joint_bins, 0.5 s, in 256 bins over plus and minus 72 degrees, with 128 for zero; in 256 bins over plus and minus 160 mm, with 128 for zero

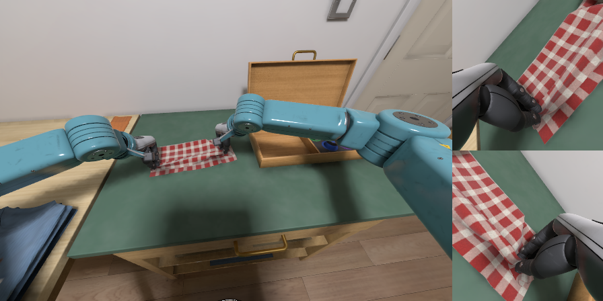R joints 101 27 -87 99 54 -70 58, 612 -51 18, -1 0 -100, 94 33 -1, 0, tips 15 40 125, 21 52 126, 4 51 125. L joints 92 50 -77 118 49 -78 64, 573 184 18, 0 0 -100, -100 9 0, 0, tips 14 -37 125, 23 -47 125, 5 -48 125. Torso joints 142. Base. Head -7 45. Camera 226 -10 395, 71 -9 -70, -12 -99 0

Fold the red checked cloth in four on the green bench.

128 130 128 132 127 127 130 4 127 114 132 129 140 131 128 135 130 128 130 128 132 128 127 130 0 127 140 132 129 114 132 127 118 130 128 128 128 128 128 128
